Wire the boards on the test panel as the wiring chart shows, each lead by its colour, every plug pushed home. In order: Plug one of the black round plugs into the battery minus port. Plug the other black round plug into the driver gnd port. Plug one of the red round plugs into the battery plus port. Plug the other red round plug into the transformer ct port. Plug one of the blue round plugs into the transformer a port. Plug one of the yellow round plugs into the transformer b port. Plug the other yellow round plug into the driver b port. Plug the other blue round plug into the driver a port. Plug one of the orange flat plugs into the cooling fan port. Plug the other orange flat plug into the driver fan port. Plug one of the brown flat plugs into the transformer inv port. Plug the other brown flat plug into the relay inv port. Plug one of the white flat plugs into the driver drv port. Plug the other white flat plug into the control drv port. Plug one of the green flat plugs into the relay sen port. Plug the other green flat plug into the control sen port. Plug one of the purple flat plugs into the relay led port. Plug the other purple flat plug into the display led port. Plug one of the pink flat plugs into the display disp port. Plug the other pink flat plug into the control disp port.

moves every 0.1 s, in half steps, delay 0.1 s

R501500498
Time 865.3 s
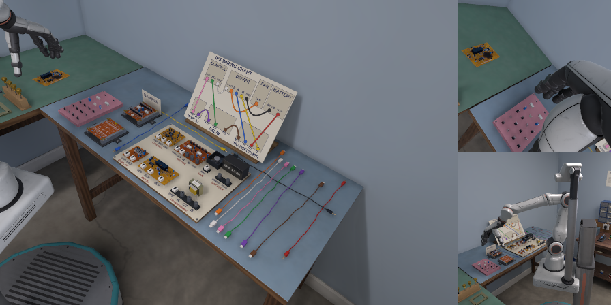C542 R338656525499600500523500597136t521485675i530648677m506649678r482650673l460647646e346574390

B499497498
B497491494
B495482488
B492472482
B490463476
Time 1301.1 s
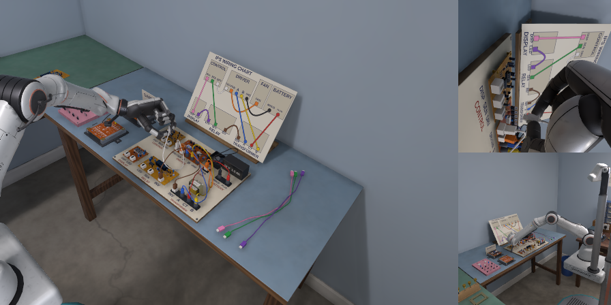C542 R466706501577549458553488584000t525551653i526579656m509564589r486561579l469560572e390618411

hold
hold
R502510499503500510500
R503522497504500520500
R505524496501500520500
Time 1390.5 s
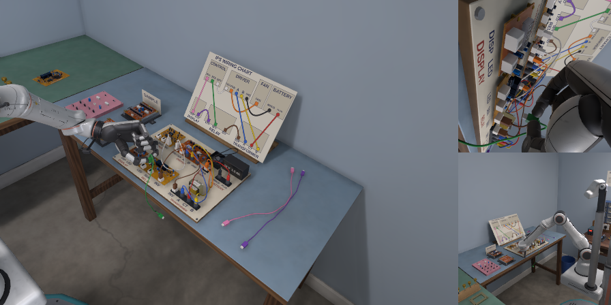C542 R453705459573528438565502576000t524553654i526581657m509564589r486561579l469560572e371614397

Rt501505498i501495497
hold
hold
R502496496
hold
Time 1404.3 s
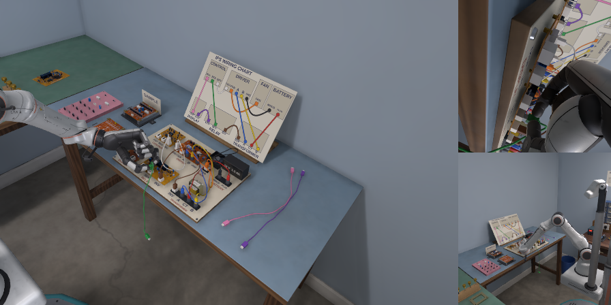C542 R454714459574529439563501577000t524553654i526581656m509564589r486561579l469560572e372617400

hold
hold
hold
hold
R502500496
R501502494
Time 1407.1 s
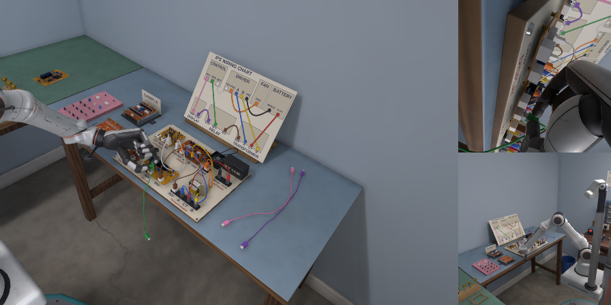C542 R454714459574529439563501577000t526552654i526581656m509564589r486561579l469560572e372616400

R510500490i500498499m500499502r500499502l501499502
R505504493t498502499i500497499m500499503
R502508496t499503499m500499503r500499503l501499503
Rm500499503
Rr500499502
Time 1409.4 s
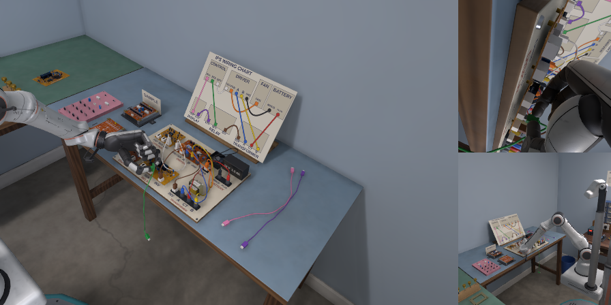C542 R455715458574529439563501577000t525552655i526582657m509563594r486559584l469557576e373616400

R500494497
R500490497
R497490500
R493494503
R489496506
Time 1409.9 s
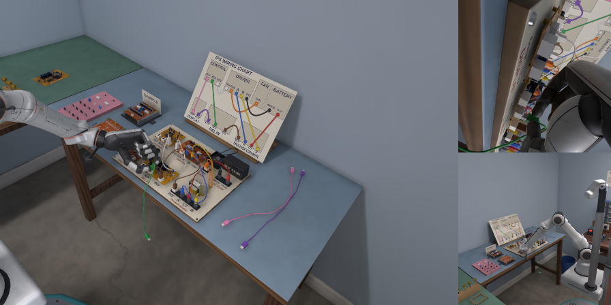C542 R455713458574529439563501577000t525552655i526582657m509563594r486559584l469557576e372616399

R491498505
R496502501
hold
hold
R500498497
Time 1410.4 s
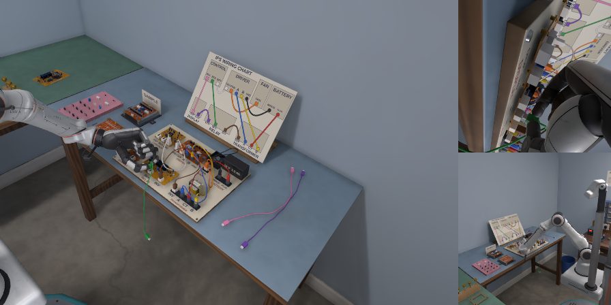C542 R453714460574529439563501577000t525552655i526582657m509563594r486559584l469557576e372617400

hold
hold
hold
hold
R502498496
hold
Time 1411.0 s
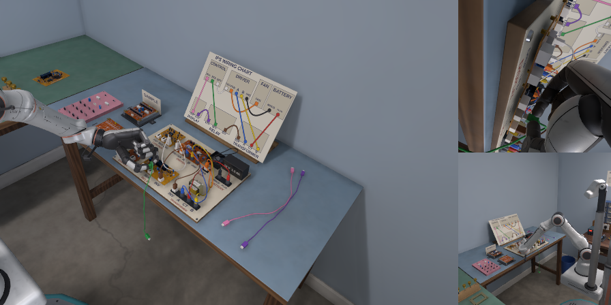C542 R453714460574529439563501577000t525552655i526582657m509563594r486559584l469557576e372617400

R502498496
R502498496
hold
hold
hold
R500500497
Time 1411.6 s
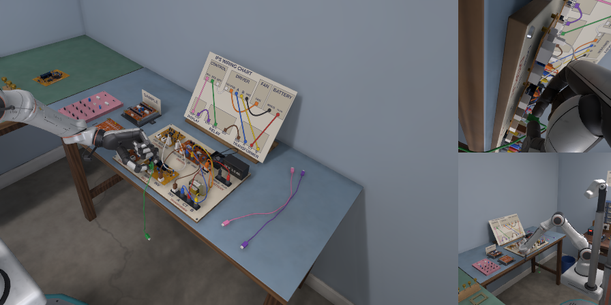C542 R454714459574529439563501577000t525552655i526582657m509563594r486559584l469557576e372616400

hold
R499502498
hold
R500502497
hold
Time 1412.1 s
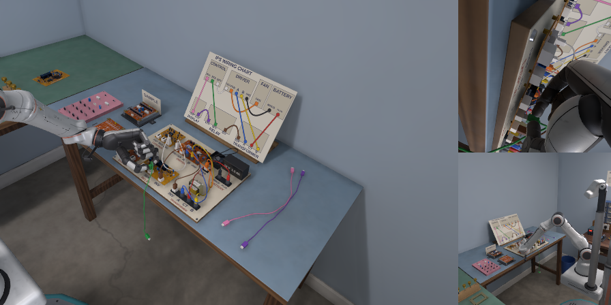C542 R453714459574529439563501577000t524552654i526582657m509563594r486559584l469557576e372617400

Ri501496498m500500499r499501499l501501500
Rt501504498i501495498m500500497r499501498l501501498
Rt501505498m500501496r500501497
Ri501494498r500501497l500501498
Rt501506498i501494497m500501498l500501498
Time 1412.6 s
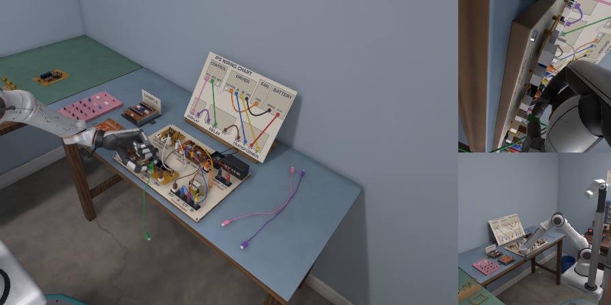C542 R453715459574529439563501577000t524552654i526582657m509563591r486560581l469558574e372617400

Rt501507497i501493496l500501499
Rt502511495i502489494
Rt502513494i502488493
R501502494
Ri502487493r500501499
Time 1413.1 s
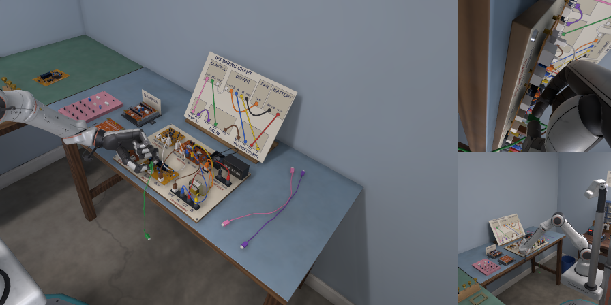C542 R453715459574529439563501577000t524553654i526582656m509564590r486561580l469559573e372617400

R502504496
R502504496
hold
R501504494
hold
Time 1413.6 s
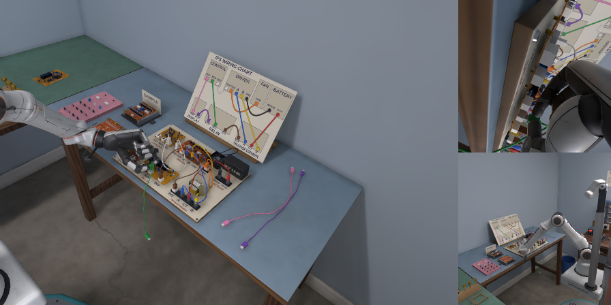C542 R454715459574530439563501577000t523553654i526582657m509564590r486561580l469559573e372617401

hold
R501502494503500497500
R499502493506500495500
R499502493506504495500
R501504494505510496500
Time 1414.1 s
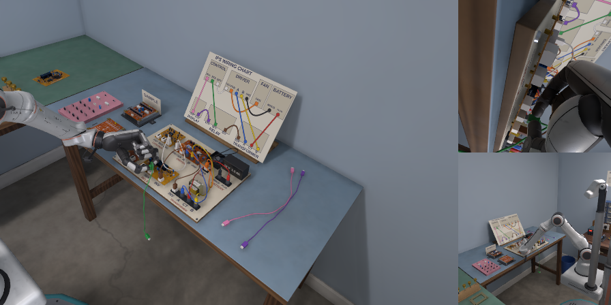C542 R453715459574530440564496577000t524553654i526582657m509564590r486561580l469559573e372617401

R501504494502512496500
R501504494499508498500
R501502494500498500500
R501502494500490500500
R501502494500484500500
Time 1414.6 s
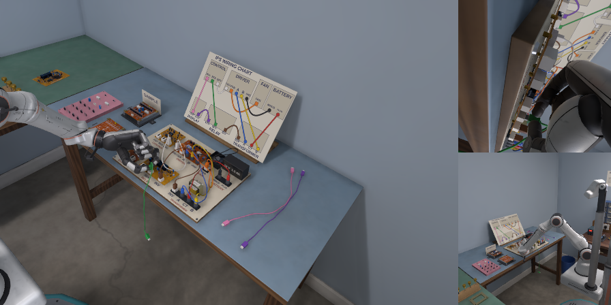C542 R453715459572530438566495575000t523553654i526582657m509564590r486561580l469559573e372619403

R501502494498484501500
R501502494498488501500t505512495m500500499
R502502496500492500500
R502502496500502500500
R502502496499510498500
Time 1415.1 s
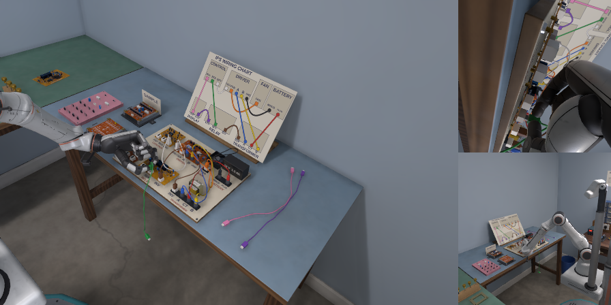C542 R453715459578530446558495581000t524553654i526581656m509564589r486561580l469559573e372615399

R503504497499510498500
R502504496500506500500
hold
hold
hold
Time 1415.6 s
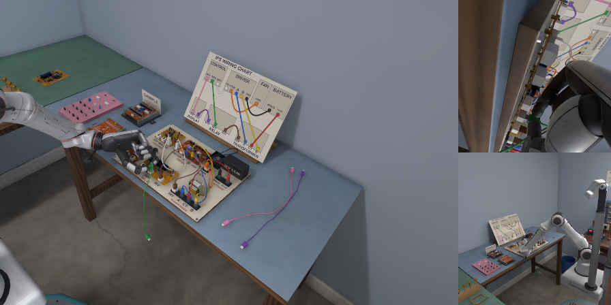C542 R453715459575530441563495578000t524553654i526581657m509564589r486561580l469559573e372617401

hold
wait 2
R502506496t504515493i503485492
R502506496502500499500t504517492i503483491
R501508494503500497500i504483490
Rt505517492
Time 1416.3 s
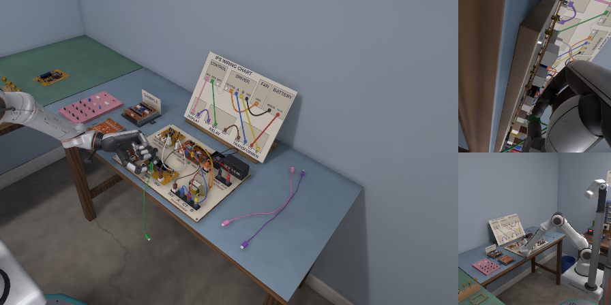C542 R453715459575530441563494578000t523553654i526582657m509564589r486561580l469559573e372617401

R502508493
hold
R502508493499502498500
Rt506516492i499482490
hold
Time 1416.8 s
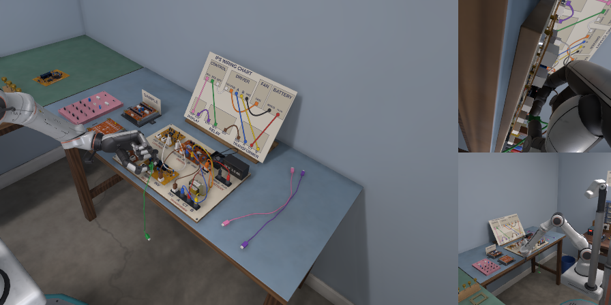C542 R453715459576530442563492577000t523554654i531581656m509564589r486561580l469559573e372618401

Rt503517492i498483491
R498516494
hold
hold
hold
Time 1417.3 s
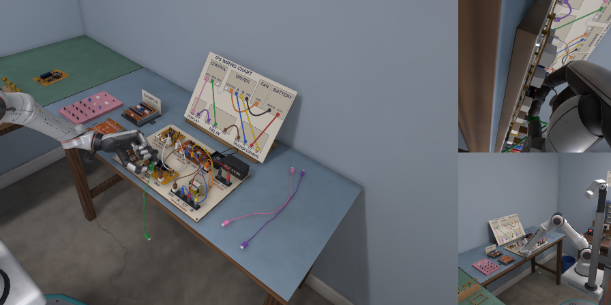C542 R453715459576530442563490577000t523554654i532580657m509564589r486561580l469559573e372618401

hold
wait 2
R501508494
R501506494t504515492i497486491
R501504494t504514493i497486492
R501500494t504513493i498486492
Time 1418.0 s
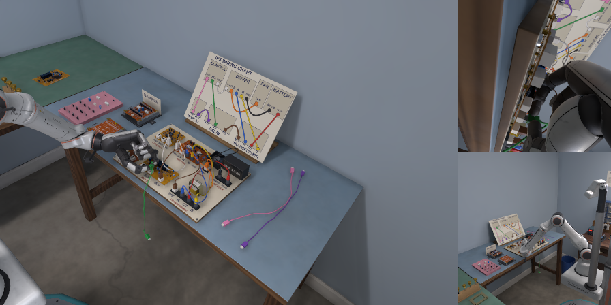C542 R453715459576530442563491577000t523554654i531581657m509564589r486561580l469559573e372618401

Rt504513494i500486492
Rt503512494
hold
hold
hold
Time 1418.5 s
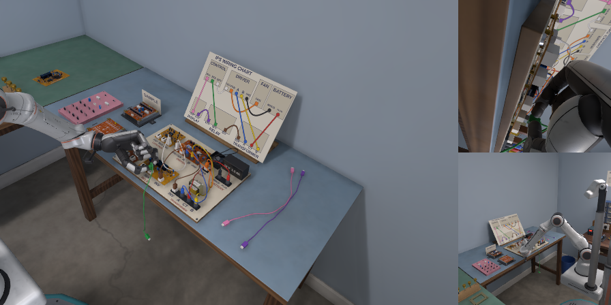C542 R453715459575529441563493577000t523552654i526581657m509564589r486561580l469559573e372618401

hold
hold
R502500496t502513494
R505500496
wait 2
R503500497
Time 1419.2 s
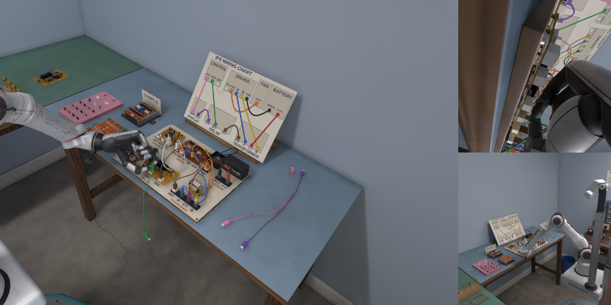C542 R454715459575529441563493577000t522553654i526581657m509564589r486561580l469559573e372618401

R505500496
hold
Rt503512495
hold
hold
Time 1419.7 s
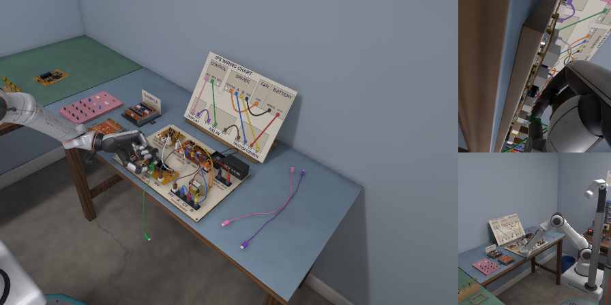C542 R454715459575529441563493577000t521553654i526581657m509564589r486561580l469559573e372618401

hold
R502500496
Rt502512495
R502502496
hold
R502502496
hold
